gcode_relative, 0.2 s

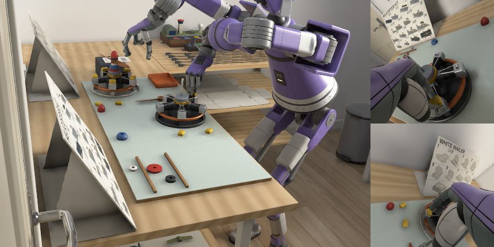R 583 -219 214, 0 0 -100, 50 -87 0, 66, tips 15 6 125, 23 88 126, 6 87 125, -10 40 66. L 430 -79 87, 3 4 -100, -93 -37 -4, 5, tips 15 -33 124, 15 -60 125, 7 -45 63, -10 -43 56. Base. Camera 1420 1081 675, -58 -70 -43, -79 62 6

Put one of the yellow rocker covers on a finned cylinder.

T1 G91 G1 X0.0 Y0.0 Z0.0 A0.0 B0.0 C0.0 S66.5
T2 G91 G1 X0.8 Y-0.1 Z1.1 A0.0 B0.0 C0.0 S3.5
T2 M100 (thumb) -1.0 11.1 3.0
T2 M100 (index) -2.0 -12.1 4.0
T2 M100 (middle) 0.0 0.0 1.8
